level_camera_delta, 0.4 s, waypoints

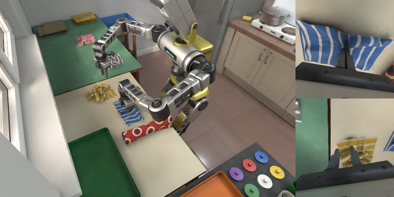R -296 821 1028, -1 100 0, 76 0 -66, 29. L -122 904 775, 0 100 0, 46 0 -89, 2. Base. Camera 919, 0 72 70, 100 0 0

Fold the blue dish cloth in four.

R500500500 L502501501500500499503 B500500500
